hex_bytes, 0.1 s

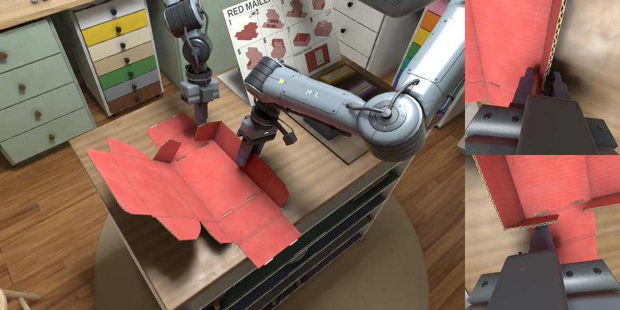R -87 723 704, 0 93 -36, -84 -20 -51, 0. L 39 751 599, -29 93 -21, 75 36 55, 30. Base. Camera 787, 0 78 63, 100 0 0

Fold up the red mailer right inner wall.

7BB82C7F97EB7BC8CDDF480680773C800800800ADF800800800
